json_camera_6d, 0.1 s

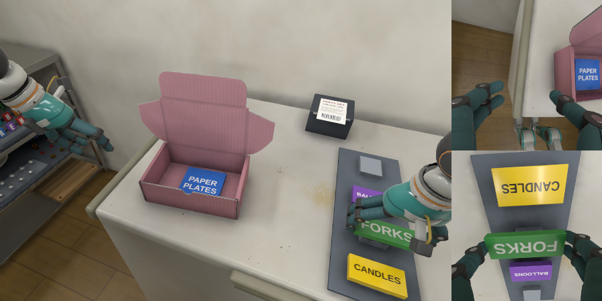R 296 148 472, 6 61 79, -93 -25 26, 105, tips 0 -63 146, 12 59 147, -12 59 147. L -294 -11 561, 31 52 80, 93 3 -37, 66, tips 0 42 146, 12 -41 147, -12 -41 146. Base. Camera 1269, 0 -74 -68
{"right": {"position": [0.296, 0.148, 0.472], "rotation": [-0.353, 0.751, -0.558, -0.934, -0.247, 0.259], "gripper": 0.105, "thumb": [0.000, -0.063, 0.146], "index": [0.012, 0.059, 0.147], "middle": [-0.012, 0.059, 0.147]}, "left": {"position": [-0.294, -0.011, 0.561], "rotation": [0.219, -0.852, 0.476, 0.927, 0.029, -0.375], "gripper": 0.066, "thumb": [0.000, 0.042, 0.146], "index": [0.012, -0.041, 0.147], "middle": [-0.012, -0.041, 0.146]}, "base": [0.000, 0.000, 0.000]}

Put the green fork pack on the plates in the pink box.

{"right": {"position": [0.284, 0.123, 0.453], "rotation": [-0.345, 0.753, -0.560, -0.937, -0.242, 0.253], "gripper": 0.090, "thumb": [0.000, -0.054, 0.147], "index": [0.012, 0.050, 0.148], "middle": [-0.012, 0.053, 0.148]}, "left": {"position": [-0.294, -0.010, 0.561], "rotation": [0.219, -0.852, 0.476, 0.927, 0.029, -0.375], "gripper": 0.066, "thumb": [0.000, 0.042, 0.146], "index": [0.012, -0.040, 0.147], "middle": [-0.012, -0.040, 0.146]}, "base": [0.000, 0.000, 0.000]}
